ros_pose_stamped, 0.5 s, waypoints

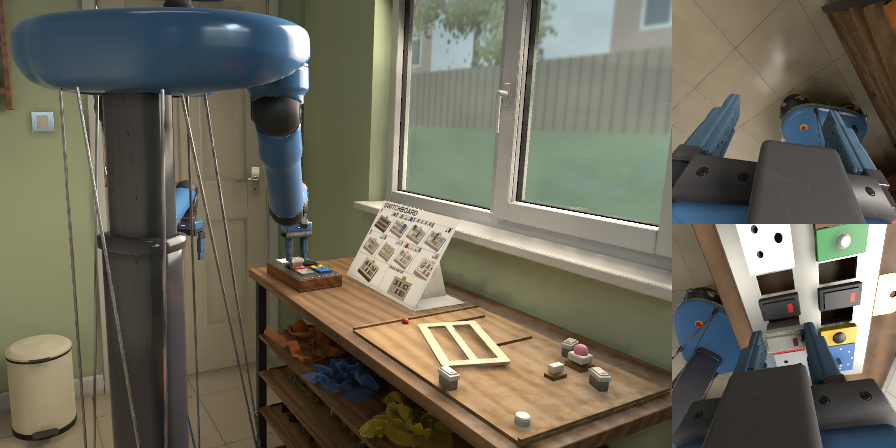R 619 -24 87, -1 0 -100, 78 -63 -1, 44. L 535 350 76, 0 0 -100, 0 -100 0, 94. Base. Camera -1050 -771 548, 92 34 -18, 34 -94 2
right_pose: {position: {x: 0.6195, y: -0.0241, z: 0.0865}, orientation: {x: -0.903, y: -0.430, z: 0.005, w: 0.001}}
right_gripper: {position: 0.0438}
left_pose: {position: {x: 0.5354, y: 0.3501, z: 0.0762}, orientation: {x: 1.000, y: 0.000, z: 0.000, w: 0.000}}
left_gripper: {position: 0.0940}
base: {forward: 0.0000, left: 0.0000, turn_left: 0.000}

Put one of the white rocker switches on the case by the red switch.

right_pose: {position: {x: 0.6194, y: -0.0243, z: 0.0675}, orientation: {x: -0.903, y: -0.430, z: 0.004, w: 0.000}}
right_gripper: {position: 0.0340}
left_pose: {position: {x: 0.5352, y: 0.3499, z: 0.0765}, orientation: {x: 1.000, y: 0.000, z: 0.000, w: 0.000}}
base: {forward: -0.0001, left: -0.0001, turn_left: 0.000}
